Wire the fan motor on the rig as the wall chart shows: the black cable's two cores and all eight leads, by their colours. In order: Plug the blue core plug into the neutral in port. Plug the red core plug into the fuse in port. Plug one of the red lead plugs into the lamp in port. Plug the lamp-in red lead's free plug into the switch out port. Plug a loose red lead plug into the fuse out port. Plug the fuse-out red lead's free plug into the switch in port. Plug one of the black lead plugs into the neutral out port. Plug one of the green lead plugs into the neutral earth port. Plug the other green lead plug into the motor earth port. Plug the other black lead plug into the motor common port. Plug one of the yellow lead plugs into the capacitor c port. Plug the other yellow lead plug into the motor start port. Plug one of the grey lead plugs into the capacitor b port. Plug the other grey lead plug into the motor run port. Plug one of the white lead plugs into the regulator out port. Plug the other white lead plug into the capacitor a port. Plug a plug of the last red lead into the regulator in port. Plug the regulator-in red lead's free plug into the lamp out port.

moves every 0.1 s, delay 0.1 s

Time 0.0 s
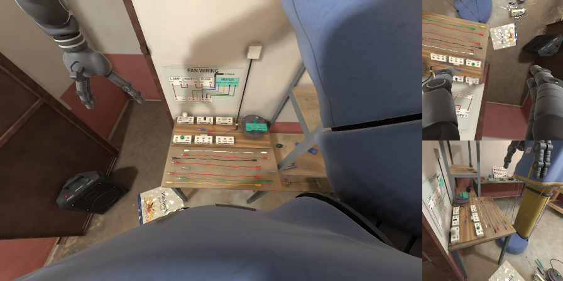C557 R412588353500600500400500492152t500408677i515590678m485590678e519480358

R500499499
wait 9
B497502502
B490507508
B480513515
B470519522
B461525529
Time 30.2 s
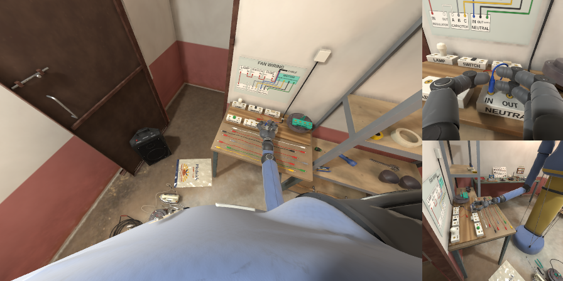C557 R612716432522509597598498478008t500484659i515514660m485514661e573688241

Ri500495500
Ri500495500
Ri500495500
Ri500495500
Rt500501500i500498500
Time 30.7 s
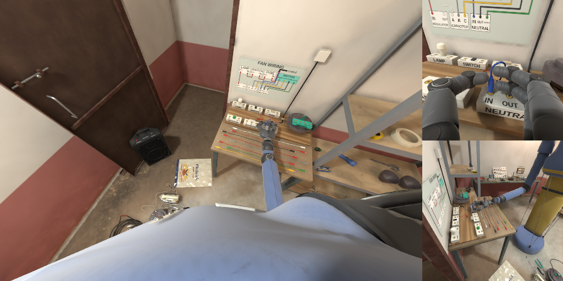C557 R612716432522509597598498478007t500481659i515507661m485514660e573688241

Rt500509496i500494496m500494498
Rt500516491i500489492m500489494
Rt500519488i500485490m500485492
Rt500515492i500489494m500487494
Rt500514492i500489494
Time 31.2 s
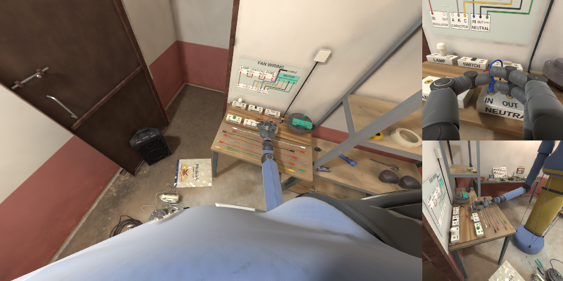C557 R612716432522509597598498478000t500486657i515503658m485513659e573688241

R500500500t500515492
R500503500t500516491i500488493m500486493
R499506499t500517490i500487492m500485492
R499510498m500484492e504500502
R499513499
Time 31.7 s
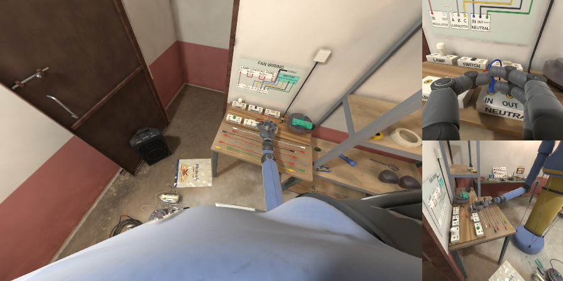C557 R612716433522508597598498478000t500486657i515503659m485513659e574688242

R499512499
R499509498
R499506498
R500501499
R500499499
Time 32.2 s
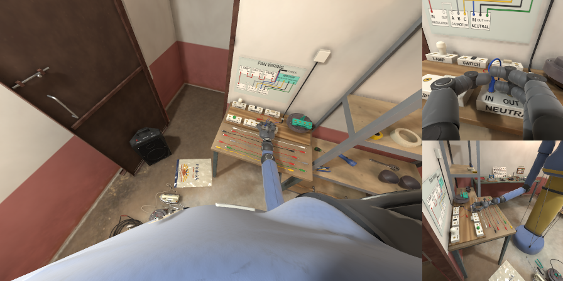C557 R613717433522509597597498478000t500486657i515503659m485513659e575688243

hold
R499499499
hold
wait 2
Rt500510493i500495495m500491495
Rt500499499i500509499m500501499
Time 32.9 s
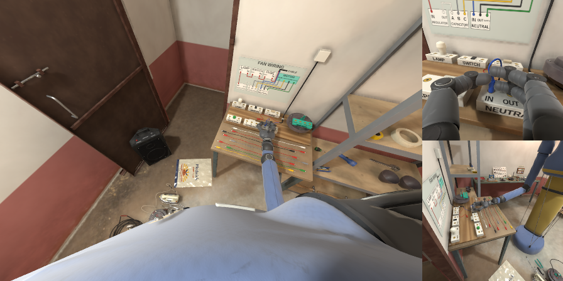C557 R612717432522509597597498478000t500486657i515503659m485513659e574688242

Rt500492502i500517501m500507501
Rt500491502i500516501m500508501
Rt500492502i500512501m500508501
Rt500497500i500504500m500503500
hold
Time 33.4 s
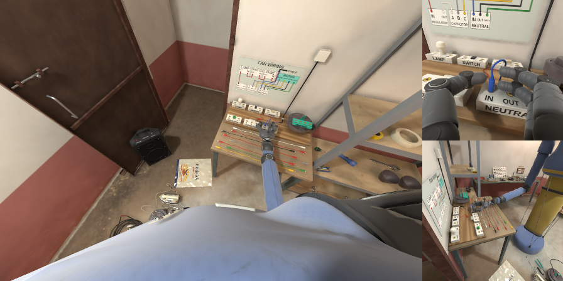C557 R612717432522509597598498478023t500477659i515522660m485522660e574688241

R499498498t500501500m500499500
R498497493t500501500
R497495486
R495491478
R493486471
R492476466
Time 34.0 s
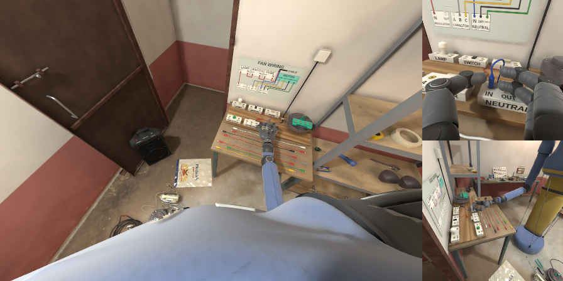C557 R611715426522509597598498478021t500478659i515521660m485521660e573688232

R492469465500500501500
R493468471499500502500e500496470
R494472481497501505500e498497481
R495475491491504513500e490501496
R495477499485507520500e483504512
